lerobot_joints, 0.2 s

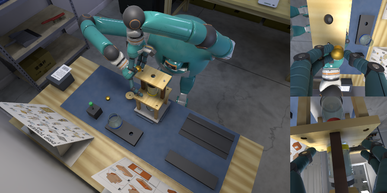R joints 127 93 -80 125 136 -46 -117, 430 -80 204, 8 76 -64, -98 18 9, 92, tips 0 -55 146, 12 54 146, -12 54 146. L joints 165 19 -92 40 -46 111 50, 454 -105 362, 1 0 -100, 98 -18 1, 18, tips 0 18 145, 12 -17 147, -12 -18 147. Torso joints 357. Base. Camera 913 129 943, -48 -22 -85, -37 93 -3
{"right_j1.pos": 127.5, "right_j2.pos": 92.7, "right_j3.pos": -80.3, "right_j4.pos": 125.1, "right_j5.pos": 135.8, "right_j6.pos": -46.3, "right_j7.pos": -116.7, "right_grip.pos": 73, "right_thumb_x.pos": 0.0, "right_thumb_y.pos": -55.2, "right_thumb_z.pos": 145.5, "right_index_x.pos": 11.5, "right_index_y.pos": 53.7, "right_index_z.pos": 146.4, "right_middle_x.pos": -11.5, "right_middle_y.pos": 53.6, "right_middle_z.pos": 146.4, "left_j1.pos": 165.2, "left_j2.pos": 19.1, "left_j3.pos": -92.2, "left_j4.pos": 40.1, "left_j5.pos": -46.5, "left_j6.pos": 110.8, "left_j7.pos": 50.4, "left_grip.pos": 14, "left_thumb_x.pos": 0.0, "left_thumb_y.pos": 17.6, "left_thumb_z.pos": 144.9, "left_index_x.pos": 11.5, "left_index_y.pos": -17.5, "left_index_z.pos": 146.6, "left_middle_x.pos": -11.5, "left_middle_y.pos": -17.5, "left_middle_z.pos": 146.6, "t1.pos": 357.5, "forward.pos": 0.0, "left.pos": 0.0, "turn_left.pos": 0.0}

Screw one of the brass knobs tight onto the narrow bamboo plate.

{"right_j1.pos": 127.3, "right_j2.pos": 92.6, "right_j3.pos": -80.4, "right_j4.pos": 125.1, "right_j5.pos": 135.8, "right_j6.pos": -46.1, "right_j7.pos": -116.8, "right_grip.pos": 73, "right_thumb_x.pos": 0.0, "right_thumb_y.pos": -55.1, "right_thumb_z.pos": 145.1, "right_index_x.pos": 11.5, "right_index_y.pos": 54.1, "right_index_z.pos": 146.3, "right_middle_x.pos": -11.5, "right_middle_y.pos": 54.0, "right_middle_z.pos": 146.4, "left_j1.pos": 165.8, "left_j2.pos": 22.2, "left_j3.pos": -90.6, "left_j4.pos": 49.6, "left_j5.pos": -44.6, "left_j6.pos": 107.5, "left_j7.pos": 56.6, "left_grip.pos": 3, "left_thumb_x.pos": 0.0, "left_thumb_y.pos": 3.9, "left_thumb_z.pos": 139.5, "left_index_x.pos": 11.5, "left_index_y.pos": -5.8, "left_index_z.pos": 142.6, "left_middle_x.pos": -11.5, "left_middle_y.pos": -5.9, "left_middle_z.pos": 142.6, "t1.pos": 358.6, "forward.pos": -0.1, "left.pos": 0.2, "turn_left.pos": 0.0}
